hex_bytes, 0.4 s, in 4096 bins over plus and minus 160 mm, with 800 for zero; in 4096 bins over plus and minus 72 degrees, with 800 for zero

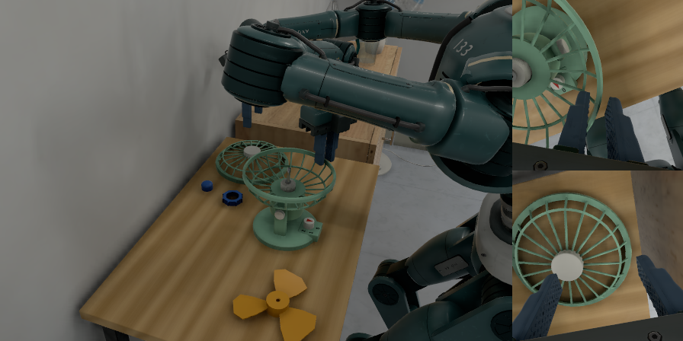R -3 516 1027, 0 100 0, 34 0 94, 74. L 146 480 771, 1 100 -1, 84 0 54, 17. Base. Camera 633, 1 56 83, 100 -1 0

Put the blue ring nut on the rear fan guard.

80080080080080080052D8387C840E7F88014EA74E800800800
